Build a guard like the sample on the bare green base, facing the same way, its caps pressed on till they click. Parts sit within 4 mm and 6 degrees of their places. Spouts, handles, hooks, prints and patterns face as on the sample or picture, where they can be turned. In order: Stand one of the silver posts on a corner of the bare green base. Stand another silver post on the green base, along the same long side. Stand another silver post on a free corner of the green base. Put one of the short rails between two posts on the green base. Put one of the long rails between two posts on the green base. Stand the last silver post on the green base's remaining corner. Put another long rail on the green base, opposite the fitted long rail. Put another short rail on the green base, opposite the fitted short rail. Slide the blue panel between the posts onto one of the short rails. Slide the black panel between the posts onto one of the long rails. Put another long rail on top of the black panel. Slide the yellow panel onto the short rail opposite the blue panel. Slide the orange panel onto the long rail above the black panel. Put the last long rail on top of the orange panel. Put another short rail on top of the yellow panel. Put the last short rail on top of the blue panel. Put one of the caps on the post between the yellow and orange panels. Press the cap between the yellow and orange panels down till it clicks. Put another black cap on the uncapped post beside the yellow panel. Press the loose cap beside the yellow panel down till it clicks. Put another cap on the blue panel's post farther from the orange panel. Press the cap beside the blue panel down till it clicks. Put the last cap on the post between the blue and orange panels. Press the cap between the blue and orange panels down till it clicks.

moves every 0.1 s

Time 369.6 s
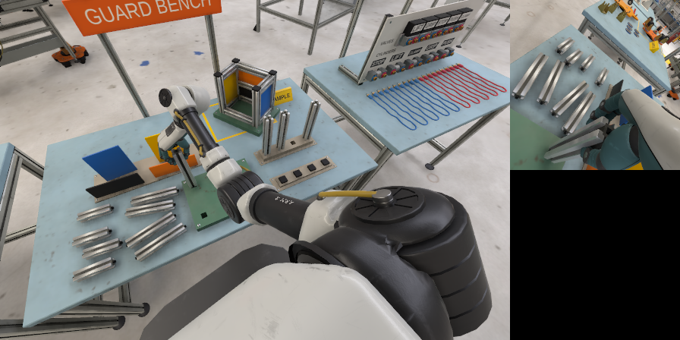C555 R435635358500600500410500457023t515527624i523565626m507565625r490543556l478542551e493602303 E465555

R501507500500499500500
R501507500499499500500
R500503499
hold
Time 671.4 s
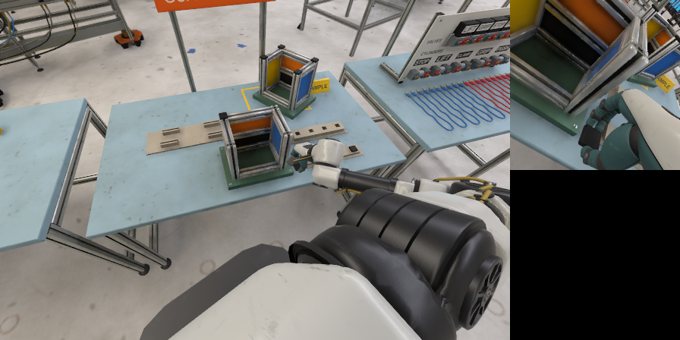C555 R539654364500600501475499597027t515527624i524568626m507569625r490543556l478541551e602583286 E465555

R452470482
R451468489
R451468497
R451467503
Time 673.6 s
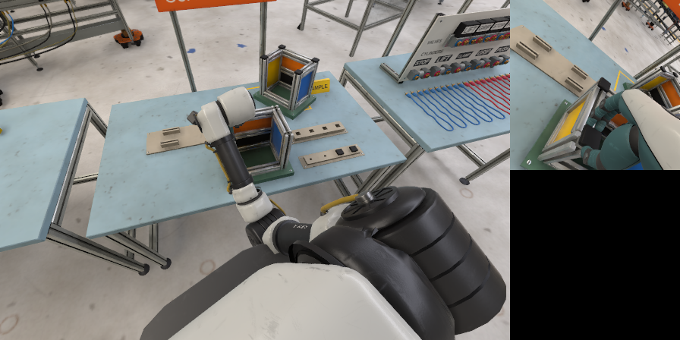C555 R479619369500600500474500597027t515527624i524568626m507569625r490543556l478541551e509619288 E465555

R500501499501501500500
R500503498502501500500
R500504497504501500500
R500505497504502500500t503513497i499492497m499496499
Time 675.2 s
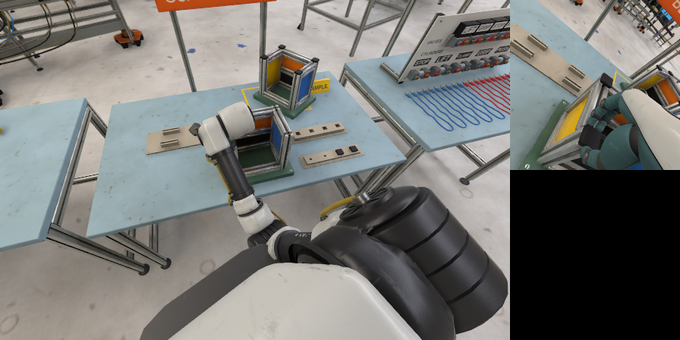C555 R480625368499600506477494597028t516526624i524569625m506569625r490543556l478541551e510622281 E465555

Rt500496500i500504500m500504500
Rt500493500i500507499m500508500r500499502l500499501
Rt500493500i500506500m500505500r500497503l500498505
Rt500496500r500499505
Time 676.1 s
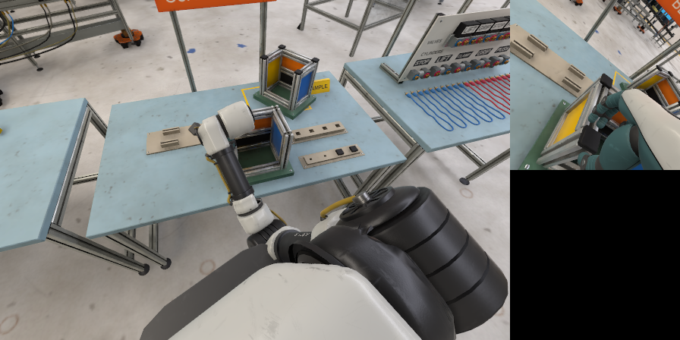C555 R480625369499600506477494597043t515518624i524576625m506576625r490541562l479539557e510622281 E465555

Rr500500502l500500502
R500499499r500500502
Rr500500502
hold
Rr500499501
R500497499
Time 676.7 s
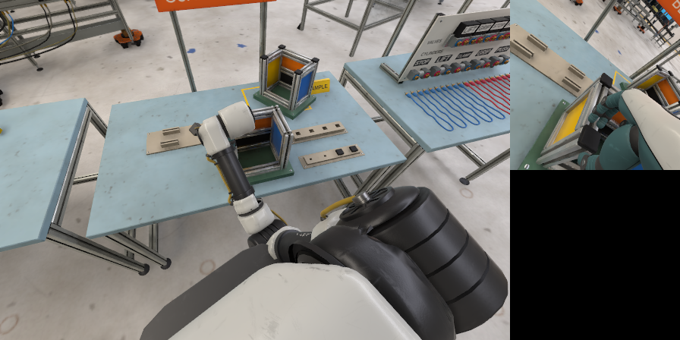C555 R480625369499600506477494597043t515518624i524576625m506576625r490541565l478539559e510622281 E465555

R500493499
R499490500
R498488503499500500500
R497489508498500500500
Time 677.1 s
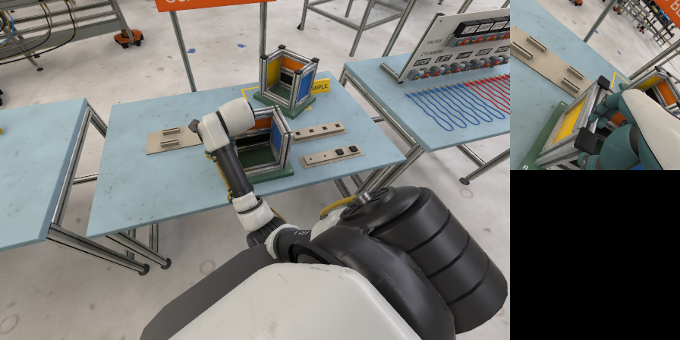C555 R480622369499600505477495597043t515518624i524576625m506576625r490540566l478539559e509621284 E465555

R496492515497500499500
R496496516496500499500
R497498513
R498498507498500500500
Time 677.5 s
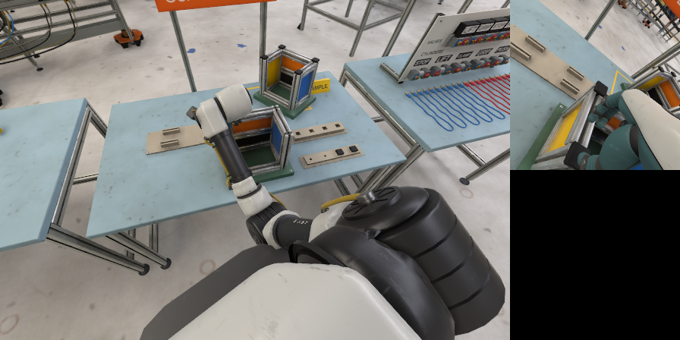C555 R478620375500600500477500597043t515518624i524576625m506576625r490540566l478539559e509618292 E465555

hold
hold
hold
hold
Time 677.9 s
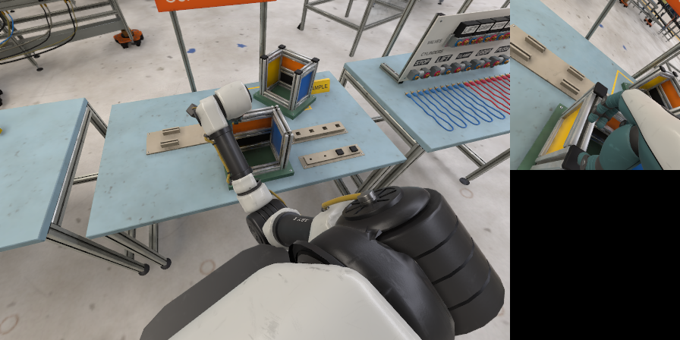C555 R478620376500600500477500597043t515518624i524576625m506576625r490540566l478539559e509617293 E465555

R500502499
R500505499
R500509499
R499510498
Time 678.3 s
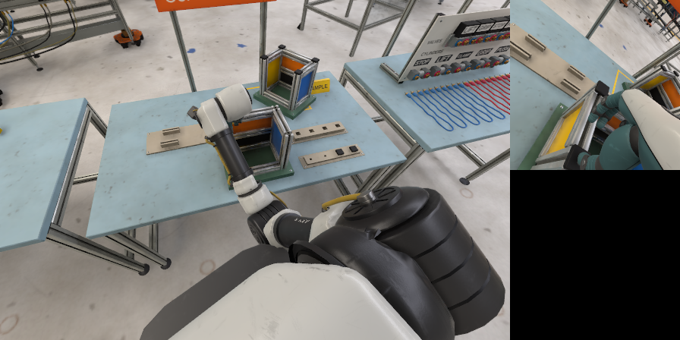C555 R478622376500600500477500597043t515517624i524576625m506576625r490540566l478539559e510618292 E465555

R499513498
R500517498
R500520499
R500523499t500500501
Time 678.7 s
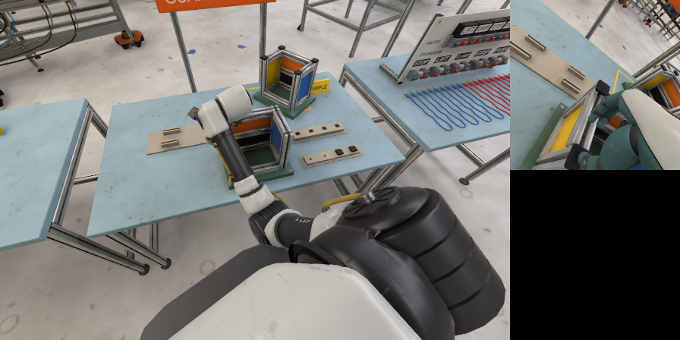C555 R478623377499600500477500597043t515518624i524576625m506576625r490540566l478539559e510618294 E465555

hold
R499522499
R499519499
R499514499t499499502
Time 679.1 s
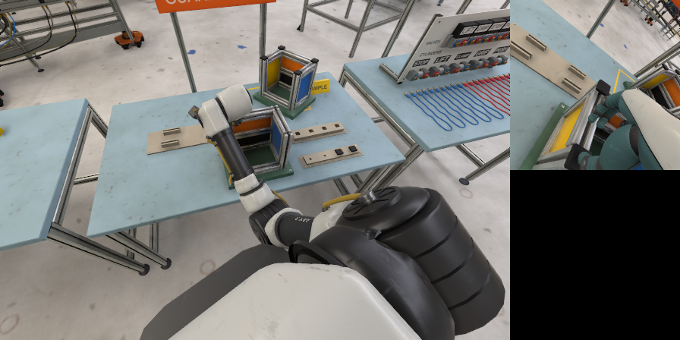C555 R478623378499600499477501597043t515518624i524576625m506576625r490540566l478539559e510618295 E465555

R499506499
R499497498
R499493498
R499490498
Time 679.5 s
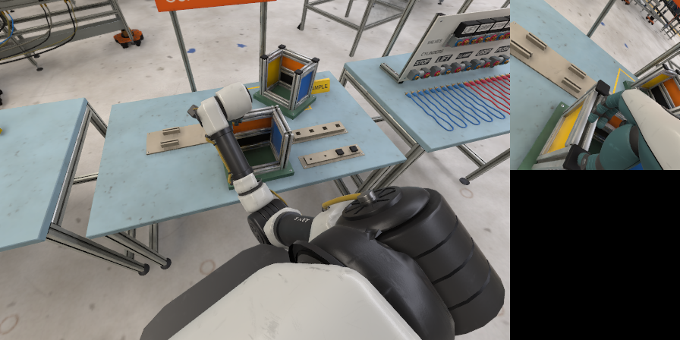C555 R478622376500600498477502597043t515517625i524576625m506576625r490540566l478539559e510617293 E465555

Rt500500499
hold
hold
R500498499
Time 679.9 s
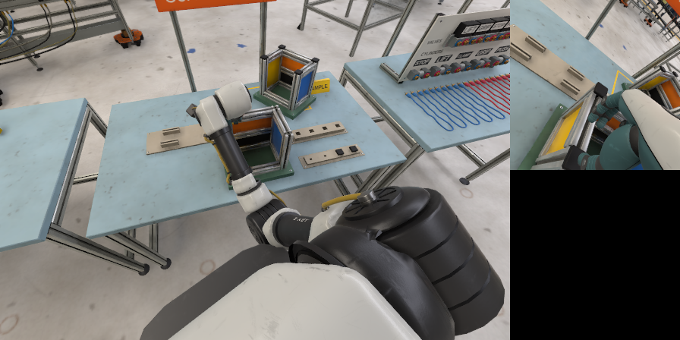C555 R478620376500600499477501597043t515517625i524576625m506576625r490540566l478539559e509617293 E465555

hold
B501497497
B502487490
B503474479
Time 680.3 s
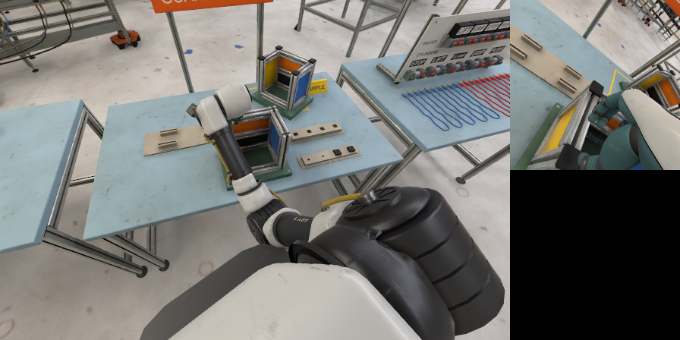C555 R479620377501600500477500597044t515517624i524576625m506576625r490540566l478539559e510617294 E465555

B505461470
B506453464
B506451462
B505454464
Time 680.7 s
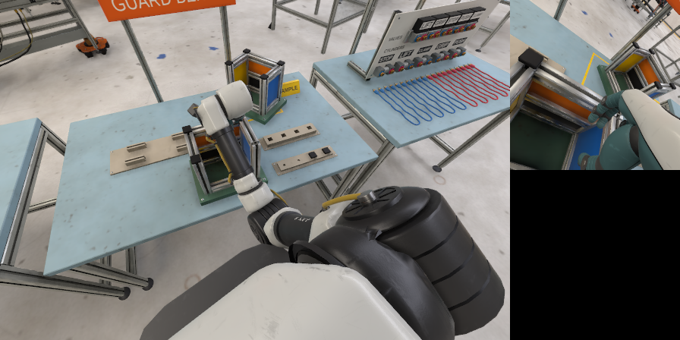C555 R478621376500600499477501597044t515517624i524576625m506576625r490540566l478539559e507617291 E465555

B505462470
B503474480
B501488490
hold
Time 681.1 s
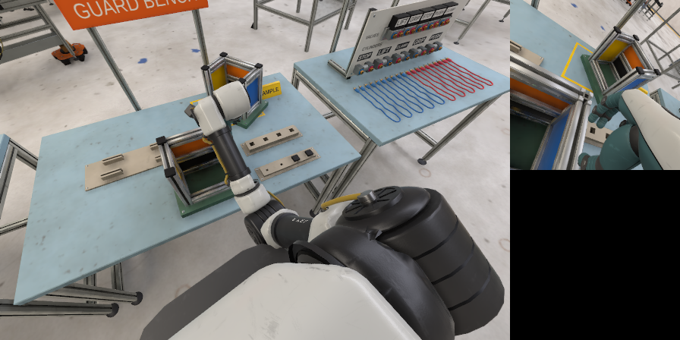C555 R477620374500600499477501597044t515517624i524576625m506576625r490540566l478539559e506617290 E465555

hold
hold
hold
hold
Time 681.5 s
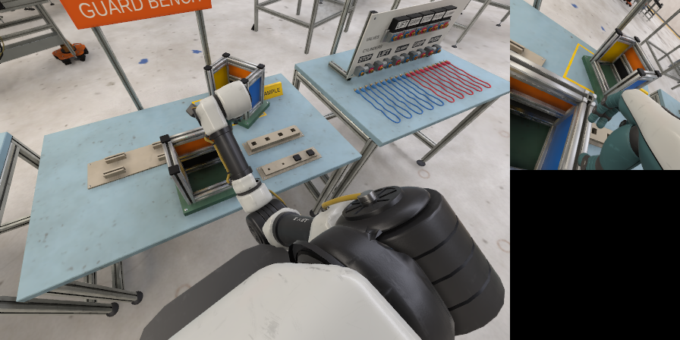C555 R478620376500600500477500597044t515517624i524576625m506576625r490540566l478539559e510617293 E465555

hold
hold
hold
hold
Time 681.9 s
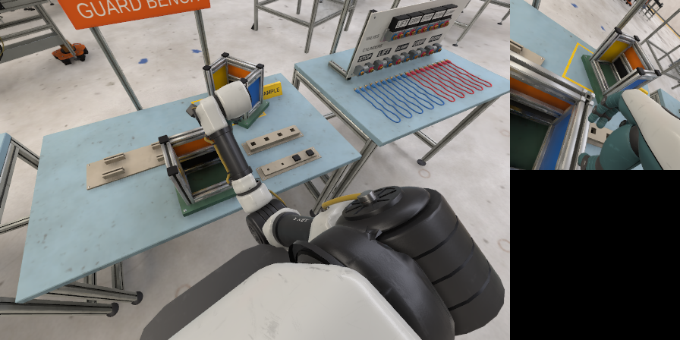C555 R478620376500600500477500597044t515517624i524576625m506576625r490540566l478539559e509617293 E465555

hold
R502495499
R504493500
R510496502500499500500
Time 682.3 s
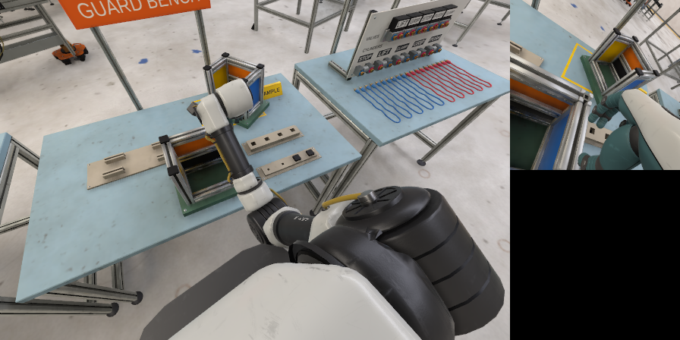C555 R479619376500600500477500597044t515517624i524576625m506576625r490540566l478539559e509617294 E465555

R516505503500498500500
R526515506500498500500
R534522508500497500500
R541526510500497500500
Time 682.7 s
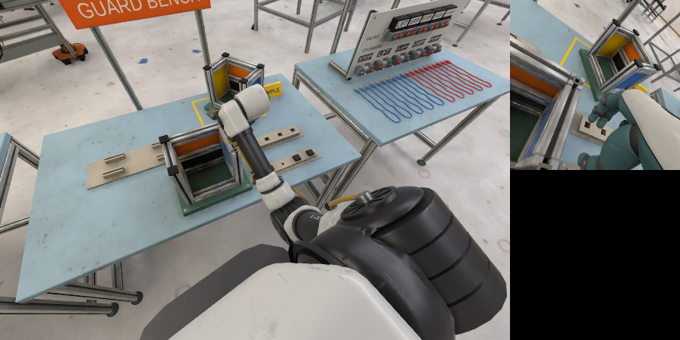C555 R491626379500600499473501596044t515517624i524576625m506576625r490540566l478539559e524619296 E465555

R543528511501497500500
R544529511501496500500
R544529510500496500500
R544529511500497500500
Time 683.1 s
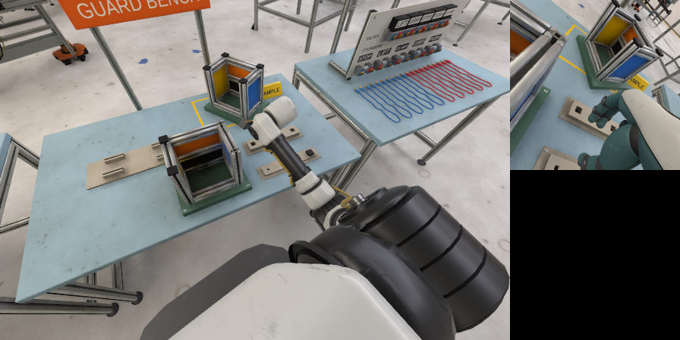C555 R508638384500600500468501595044t515517624i524576625m506576625r490540566l478539559e551618296 E465555

R544529512500497500500
R544529512501496501500
R544529511501496500500
R544530511500497500500
